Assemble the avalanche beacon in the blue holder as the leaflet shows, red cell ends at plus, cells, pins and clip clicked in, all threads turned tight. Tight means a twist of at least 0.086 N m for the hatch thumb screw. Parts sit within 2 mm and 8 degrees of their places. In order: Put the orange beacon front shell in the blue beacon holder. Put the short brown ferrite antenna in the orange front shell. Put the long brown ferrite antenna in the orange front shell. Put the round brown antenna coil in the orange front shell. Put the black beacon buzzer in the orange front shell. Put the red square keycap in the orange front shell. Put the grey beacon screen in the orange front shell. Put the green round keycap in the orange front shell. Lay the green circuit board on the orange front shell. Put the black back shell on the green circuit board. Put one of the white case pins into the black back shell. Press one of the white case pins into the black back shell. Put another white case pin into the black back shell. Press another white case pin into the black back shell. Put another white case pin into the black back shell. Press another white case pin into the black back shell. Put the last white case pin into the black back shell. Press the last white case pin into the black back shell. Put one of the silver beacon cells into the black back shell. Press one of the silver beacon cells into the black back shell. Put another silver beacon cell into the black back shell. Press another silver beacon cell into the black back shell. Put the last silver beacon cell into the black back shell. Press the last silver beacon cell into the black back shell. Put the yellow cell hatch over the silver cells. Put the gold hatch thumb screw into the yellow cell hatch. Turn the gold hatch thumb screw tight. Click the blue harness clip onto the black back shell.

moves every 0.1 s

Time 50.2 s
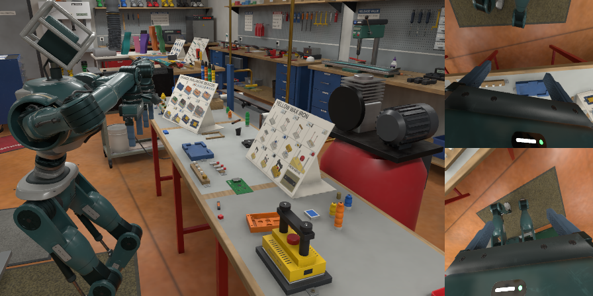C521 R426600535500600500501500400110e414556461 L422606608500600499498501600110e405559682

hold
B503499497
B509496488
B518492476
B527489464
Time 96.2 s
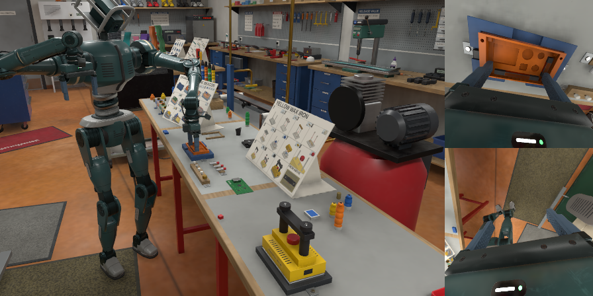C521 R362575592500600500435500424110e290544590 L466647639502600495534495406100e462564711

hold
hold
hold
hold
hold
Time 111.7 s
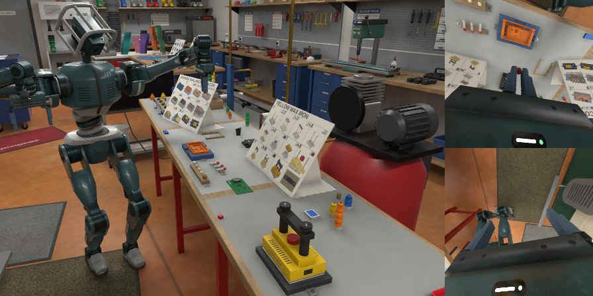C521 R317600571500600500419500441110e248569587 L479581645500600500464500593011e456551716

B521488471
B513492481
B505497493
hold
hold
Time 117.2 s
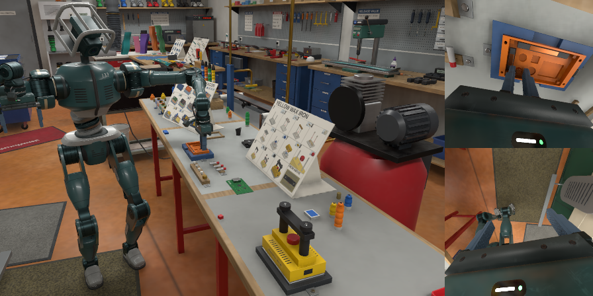C521 R312600567500600500417500444110e243569585 L477647634500600499466501594020e463575706

hold
hold
hold
hold
L500492500
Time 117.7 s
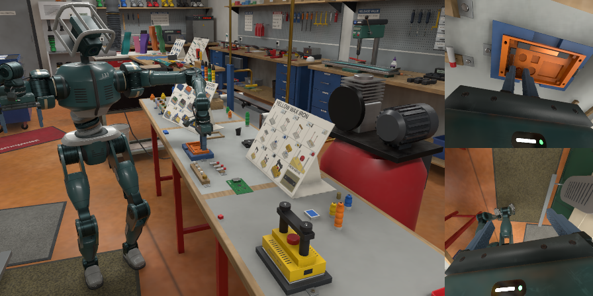C521 R312600567500600500417500444110e243569585 L477647634500600499466501594016e463575706

L501481500500499500500
L502465501500497500500
L504451502500494500519
L509444504500488500500
L514443507501481500500e497480505
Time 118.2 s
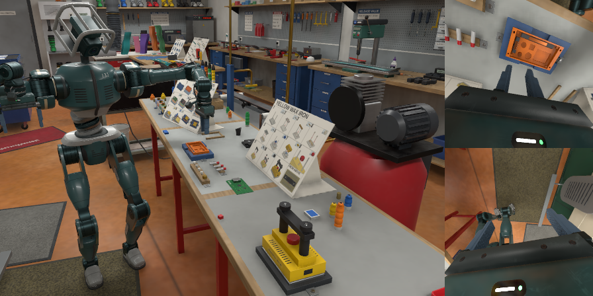C521 R312600567500600500417500444110e243569585 L480623635500600498453502588034e463568709

L521447511501471500500e497480502
L527452515501461500500
L531463518501455500500
L533475519501452500500
L534485519501451500500
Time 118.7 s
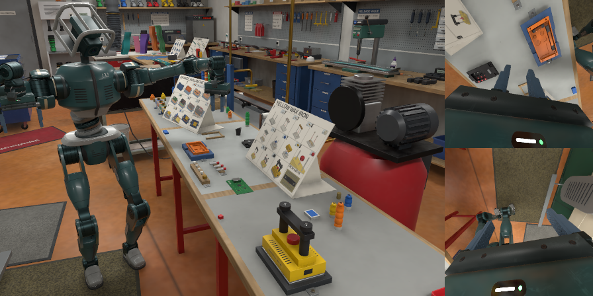C521 R312600567500600500417500444110e243569585 L496602644499600499404500528035e462561710

L534492519501452499500
L532496519501454499500
L529499517501458499500e499496494
L521501512501470499500
L513500507500481499500
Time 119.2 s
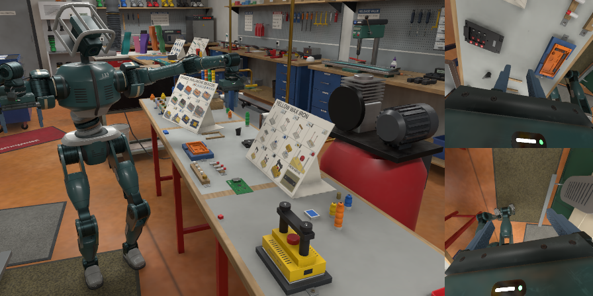C521 R312600567500600500417500444110e243569585 L511601653499600500410499456035e461560707

L506500504500491499500
L502500501
hold
hold
B500500502
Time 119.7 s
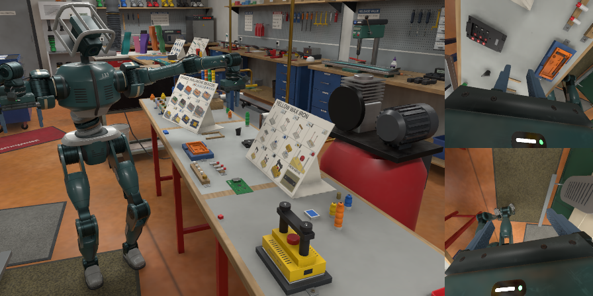C521 R312600567500600500417500444110e243569585 L512601654500600500412500452035e461560707

B500500507
B500501515
B501501523
B501501530
B502501537
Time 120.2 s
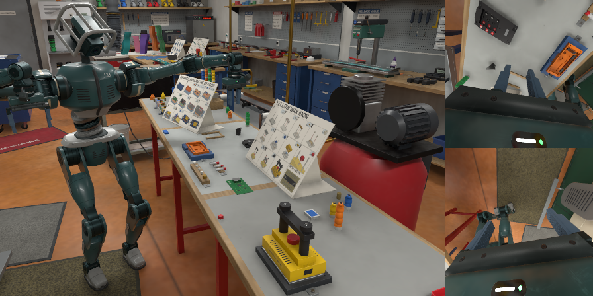C521 R323600566500600500422500438110e250569579 L515601668500600500416500445035e460560716

B502501544
B502501550
B502501556
B503501561
B503502566
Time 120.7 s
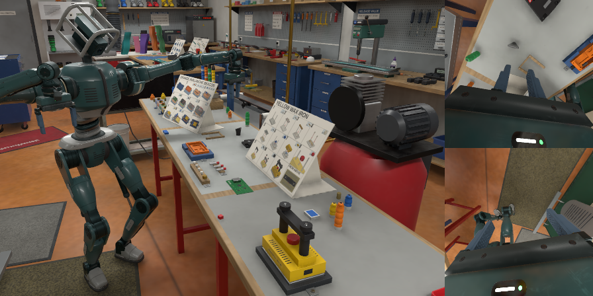C521 R350600566500600500437500423110e275569564 L516600707500600500430500429035e453560740

B503502572
B503502575
B503502576
B503502579
B503502581
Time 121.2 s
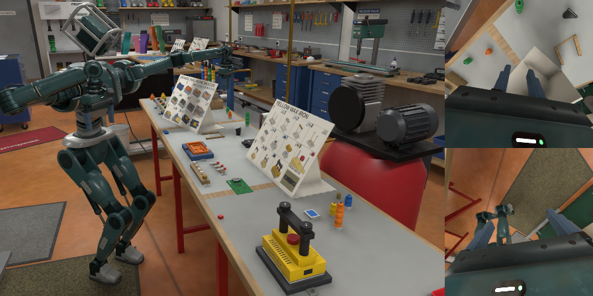C521 R387600576500600500462500407110e315569553 L504601759500600500454500411035e435560773

B503502581
B504502581
B504502581
B503502579
B503502577
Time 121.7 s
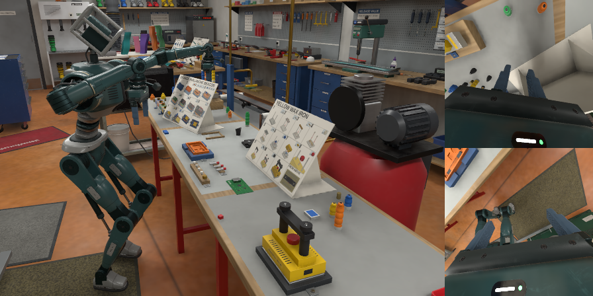C521 R421600598500600500492500400110e359569553 L476601808500600500483500401035e405560800

B503502575
B503502571
B503502566
B503501561
B502501556
